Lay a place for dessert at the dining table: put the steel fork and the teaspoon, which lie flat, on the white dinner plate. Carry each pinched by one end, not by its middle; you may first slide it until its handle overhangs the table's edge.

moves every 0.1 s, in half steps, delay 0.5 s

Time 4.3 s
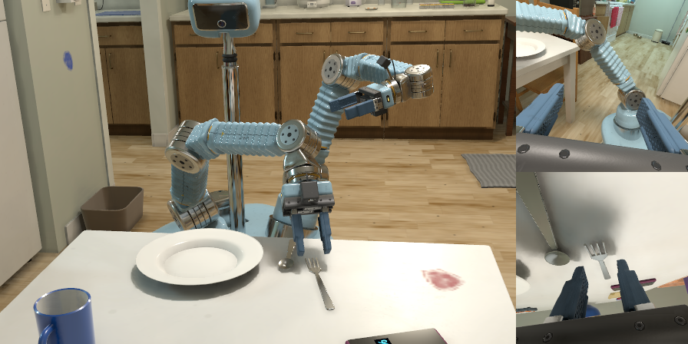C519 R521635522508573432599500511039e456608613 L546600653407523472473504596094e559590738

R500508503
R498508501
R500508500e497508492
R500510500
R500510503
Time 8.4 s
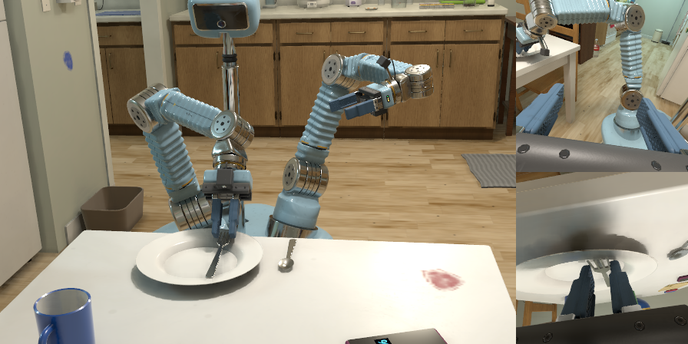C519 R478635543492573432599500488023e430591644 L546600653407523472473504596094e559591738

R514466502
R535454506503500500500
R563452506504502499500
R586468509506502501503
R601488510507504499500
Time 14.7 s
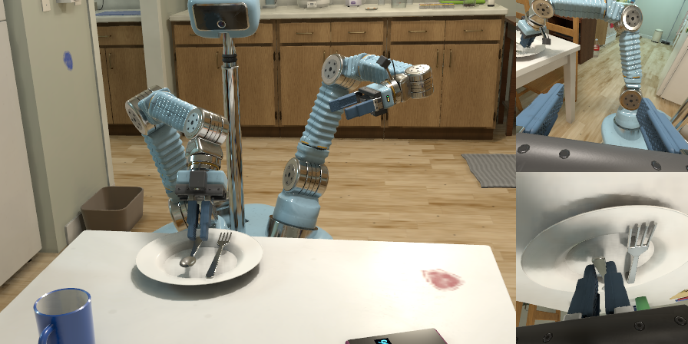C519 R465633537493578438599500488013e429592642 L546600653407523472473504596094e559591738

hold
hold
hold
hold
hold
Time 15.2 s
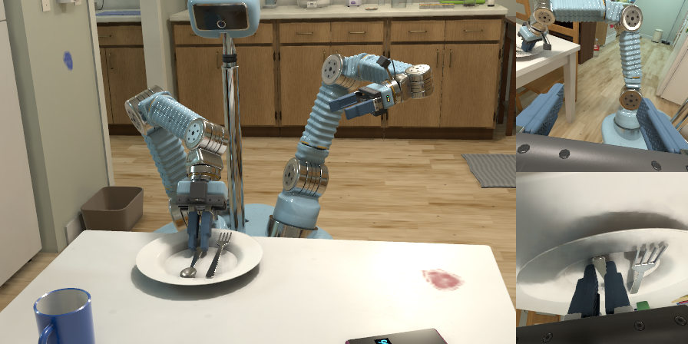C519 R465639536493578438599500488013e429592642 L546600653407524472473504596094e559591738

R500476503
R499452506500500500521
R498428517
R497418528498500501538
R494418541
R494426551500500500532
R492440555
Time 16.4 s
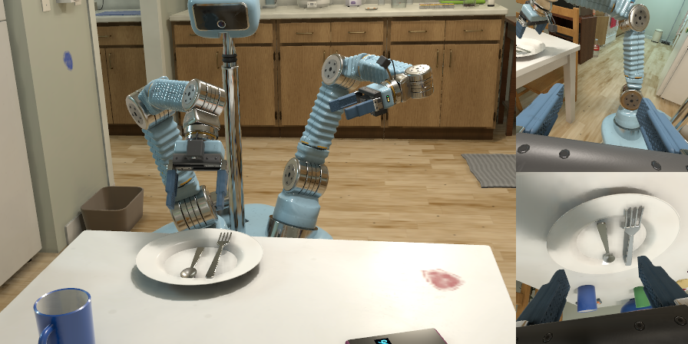C519 R464618546493578438599500488093e429590648 L546600653407523473473504596094e559591738

hold
hold
hold
hold
hold
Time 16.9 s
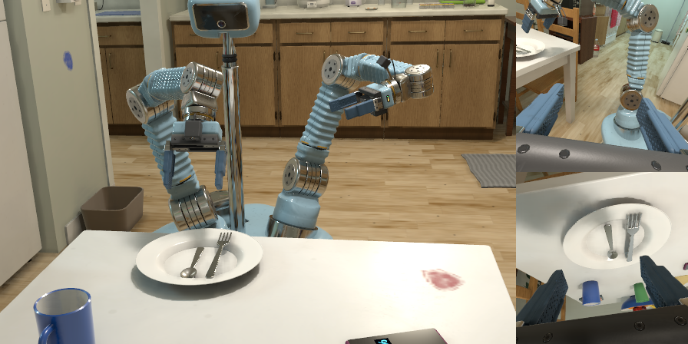C519 R463613554492578438599500488093e427589656 L546600653407523473473504596094e559591738

hold
R498498501
hold
hold
hold
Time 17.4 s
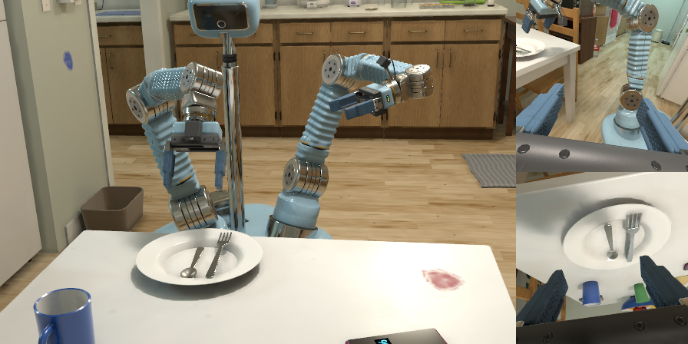C519 R463613554492578438599500488093e427589656 L546600653407523472473504596094e559591738

hold
hold
hold
hold
hold
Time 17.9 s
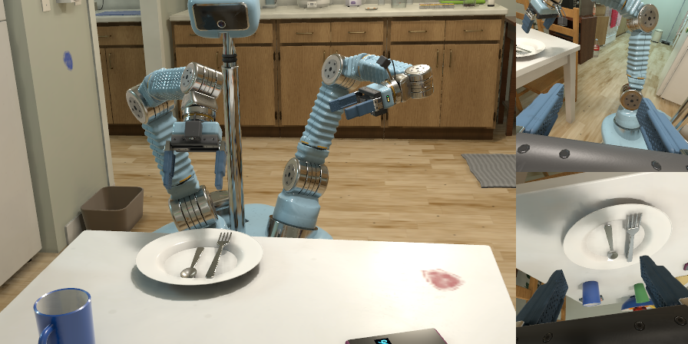C519 R463613554492578438599500488093e427589656 L546600653407523472473504596094e559591738

done
